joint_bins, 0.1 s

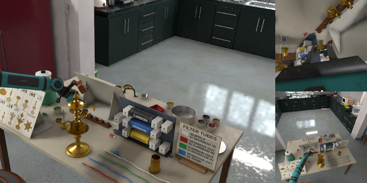R joints 3 -10 119 -28 28 40, 689 -80 184, 69 -25 -68, 37 93 3, 35. Base. Camera -71 -1615 1173, 54 70 -46, 81 -59 5

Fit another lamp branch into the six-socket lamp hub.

124 128 125 119 143 148 0 128 128 128
